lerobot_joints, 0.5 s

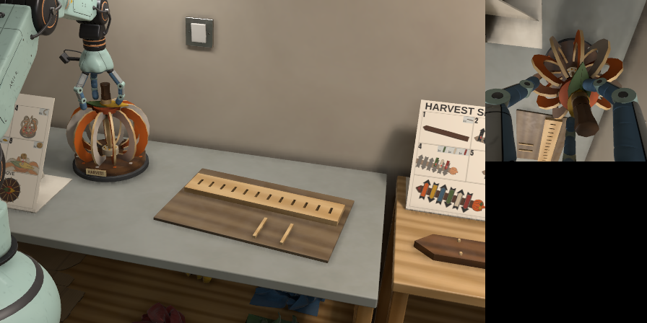R joints -7 45 59 -1 71 30, 636 73 219, 1 0 -100, 92 -39 1, 82, tips 0 -54 147, 37 16 146, -40 34 146. Torso joints 307. Base. Camera -774 -700 831, 86 22 -45, 26 -97 3
{"j1.pos": -6.6, "j2.pos": 44.8, "j3.pos": 58.7, "j4.pos": -0.7, "j5.pos": 70.5, "j6.pos": 30.0, "grip.pos": 57, "thumb_x.pos": 0.0, "thumb_y.pos": -54.3, "thumb_z.pos": 146.5, "index_x.pos": 36.5, "index_y.pos": 16.2, "index_z.pos": 146.1, "middle_x.pos": -39.8, "middle_y.pos": 33.6, "middle_z.pos": 145.9, "t1.pos": 307.1, "forward.pos": 0.0, "left.pos": 0.0, "turn_left.pos": 0.0}

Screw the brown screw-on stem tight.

{"j1.pos": -6.6, "j2.pos": 44.2, "j3.pos": 57.0, "j4.pos": -0.5, "j5.pos": 73.0, "j6.pos": 30.2, "grip.pos": 65, "thumb_x.pos": 0.0, "thumb_y.pos": -54.3, "thumb_z.pos": 146.5, "index_x.pos": 47.0, "index_y.pos": 26.9, "index_z.pos": 146.5, "middle_x.pos": -46.5, "middle_y.pos": 26.7, "middle_z.pos": 146.5, "t1.pos": 307.2, "forward.pos": 0.0, "left.pos": 0.0, "turn_left.pos": 0.0}
